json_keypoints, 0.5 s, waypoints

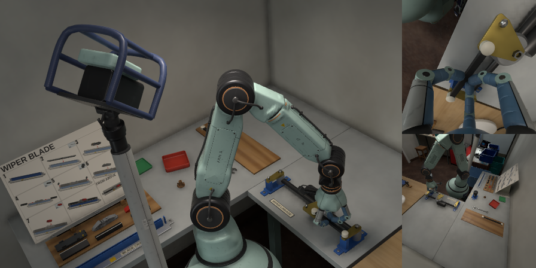R -166 -341 62, 2 -2 -100, 23 -97 3, 7, tips 0 -17 132, 3 6 131, -8 6 131. Base. Camera -1026 301 1227, 77 -24 -59, -39 -91 -13
{"arm": {"points": [-168.1, -338.2, 182.2, -169.1, -327.9, 61.9, -162.9, -353.9, 62.6], "thumb": [0.0, -17.2, 132.0], "index": [2.5, 6.0, 131.3], "middle": [-8.3, 6.2, 130.9]}, "base": [0.0, 0.0, 0.000]}

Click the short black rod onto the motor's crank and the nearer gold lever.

{"arm": {"points": [-168.6, -338.8, 184.7, -170.5, -325.5, 64.3, -162.7, -358.0, 65.2], "thumb": [0.0, -21.6, 132.2], "index": [6.7, 8.0, 131.8], "middle": [-12.4, 8.2, 131.2]}, "base": [-0.1, 0.0, 0.000]}
